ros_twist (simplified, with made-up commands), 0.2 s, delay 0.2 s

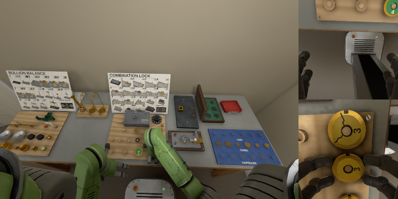R 307 -15 6, 0 0 -100, -100 2 0, 46, tips 18 -31 130, 18 31 131, -18 31 130, -18 -31 130. L 188 187 121, 0 0 -100, 0 -100 0, 126, tips 18 74 147, 18 -74 147, -18 -74 147, -18 74 147. Base. Camera 105 2 797, 61 1 -79, 2 -100 0

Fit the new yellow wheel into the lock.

right_twist: {linear: {x: -0.001, y: 0.002, z: 0.000}, angular: {x: 0.00, y: 0.00, z: 0.00}}
right_gripper: {position: 0.021}
right_thumb: {thumb_x: 0.000, thumb_y: 0.005, thumb_z: -0.009}
right_index: {index_x: 0.000, index_y: -0.037, index_z: -0.014}
right_middle: {middle_x: 0.000, middle_y: -0.032, middle_z: -0.014}
right_ring: {ring_x: 0.000, ring_y: 0.027, ring_z: -0.013}
left_twist: {linear: {x: 0.000, y: 0.000, z: 0.000}, angular: {x: 0.00, y: 0.00, z: 0.00}}
left_gripper: {position: 0.126}
left_thumb: {thumb_x: 0.000, thumb_y: 0.000, thumb_z: 0.000}
left_index: {index_x: 0.000, index_y: 0.000, index_z: 0.000}
left_middle: {middle_x: 0.000, middle_y: 0.000, middle_z: 0.000}
left_ring: {ring_x: 0.000, ring_y: 0.000, ring_z: 0.000}
cmd_vel: {linear: {x: 0.000, y: 0.000}, angular: {z: 0.00}}
